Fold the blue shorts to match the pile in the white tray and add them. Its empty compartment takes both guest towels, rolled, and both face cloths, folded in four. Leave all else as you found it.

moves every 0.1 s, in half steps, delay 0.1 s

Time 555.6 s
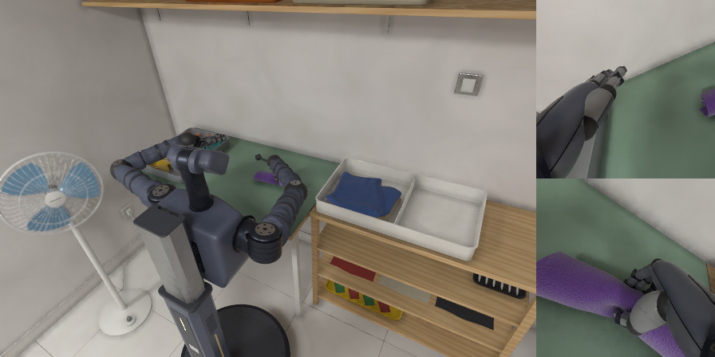C537 R487775610485598509550500586020t516530623i521565625m504565625r487561622l472564610e506716508 L411732619525595518468526409030t556396575i527356596m504347602r482355597l460377585e321701547

R499476496
R499476496m500499500
R497476497t500505499i500497500m500498500
R499476496r500499499l500499500
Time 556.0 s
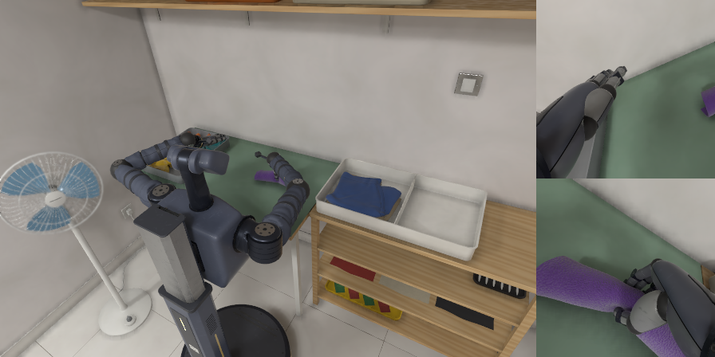C537 R487771610485598509550500586018t516532623i521565625m504564625r487561622l472563610e508714507 L411732619525595518468526409030t556396575i527356596m504347602r482355597l460377585e321701547

R499476496i500496500
R500476496t500506499m500498499r500498500l500498500
R500478496i499496499
R499478496r500498500
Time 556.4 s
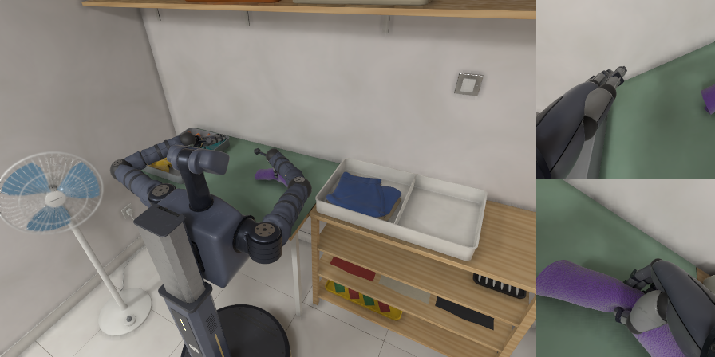C537 R487766609485598509550500586017t516532624i521564625m504563625r487560622l472561610e510711507 L411732619525595518468526409030t556396575i527356596m504347602r482355597l460377585e321701547

R499482496i500496499m500498500e503484503
R499486498
Ri500496499
Rt500506498m500498499r500498500l500499500
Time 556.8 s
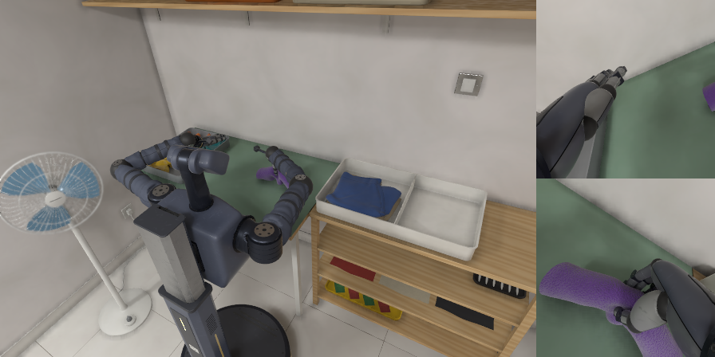C537 R487762608485598509550500586016t516532624i521563625m504563625r487560622l472561610e511709507 L411732619525595518468526409030t556396575i527356596m504347602r482355597l460377585e321701547

hold
Rt500506499
hold
hold
Rm500498500
